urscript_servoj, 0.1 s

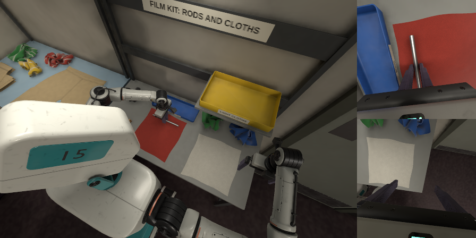R joints 155 88 -134 101 96 -110 14, 351 -503 213, 0 0 -100, 0 -100 0, 128. L joints 88 15 -102 75 -88 77 -31, 520 60 14, 0 0 -100, -100 2 0, 21. Torso joints 325. Base. Camera 77 -259 973, 44 22 -87, 43 -90 -1
servoj([2.6992, 1.5350, -2.3365, 1.7686, 1.6788, -1.9189, 0.2384]) # right
rq_move(0) # right
servoj([1.5443, 0.2608, -1.7863, 1.3056, -1.5418, 1.3505, -0.5479]) # left
rq_move(213) # left
set_torso([0.325])
set_base([0.000, 0.000, 0.0000])

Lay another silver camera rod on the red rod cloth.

servoj([1.5732, 0.2680, -1.7704, 1.3202, -1.5235, 1.3796, -0.5447]) # left
set_base([0.000, 0.000, -0.0004])
